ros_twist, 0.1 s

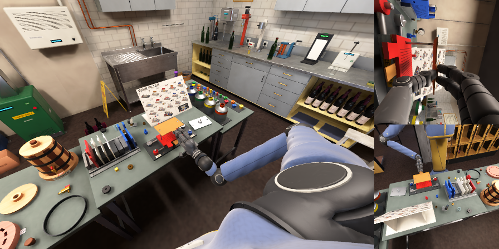R 687 -290 153, 98 15 9, -8 -2 100, 0, tips 0 -10 176, 15 9 177, -15 9 177. Base. Camera 127 -49 777, 65 -36 -67, -49 -87 0

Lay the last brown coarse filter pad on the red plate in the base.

twist: {linear: {x: 0.011, y: -0.004, z: -0.007}, angular: {x: 0.00, y: 0.00, z: 0.00}}
gripper: {position: 0.000}
thumb: {thumb_x: 0.000, thumb_y: 0.000, thumb_z: 0.000}
index: {index_x: 0.000, index_y: 0.000, index_z: 0.000}
middle: {middle_x: 0.000, middle_y: 0.000, middle_z: 0.000}
cmd_vel: {linear: {x: 0.000, y: 0.000}, angular: {z: 0.00}}
